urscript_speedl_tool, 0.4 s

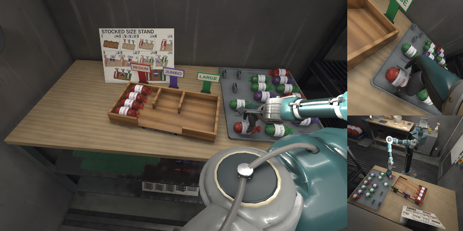R 323 593 480, 1 100 0, 8 0 100, 40, tips 15 9 125, 15 85 126, 6 44 74, -10 40 66, -22 39 60. Base. Head -55 48. Camera 1473, 0 75 67, 100 0 0

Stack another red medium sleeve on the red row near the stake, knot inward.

speedl(in_tool([-0.001, 0.000, 0.035, 0.00, 0.00, 0.00]), a=5)
rq_move(164)
set_thumb([0.000, 0.010, 0.000])
set_index([0.000, -0.010, 0.000])
set_middle([0.000, 0.000, 0.000])
set_ring([0.000, 0.000, 0.000])
set_little([0.000, 0.000, 0.000])
set_base([0.000, 0.000, 0.000])
set_head([0.00, 0.00])
